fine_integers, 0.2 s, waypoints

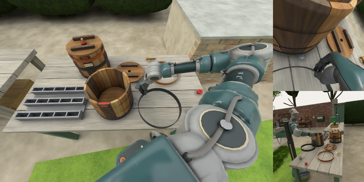R 372 -263 65, -34 -7 -94, 92 17 -35, 0, tips 15 42 124, 24 53 125, 7 55 124, -10 40 60, -21 40 55. Base. Head -31 58. Camera 112 -41 631, 45 -27 -85, -52 -85 0
37249,-26301,6501,-18485,-22245,4012,0,1514,4222,12392,2361,5263,12459,651,5455,12428,-958,4043,6013,-2102,3968,5463,0,0,0,-5479,10084

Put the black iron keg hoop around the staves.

37711,-27093,11979,-17414,-22720,4676,0,2586,9529,7899,1589,2399,10688,333,2699,10542,-958,4143,5713,-2102,4068,5263,-1,-7,-4,-5479,10084
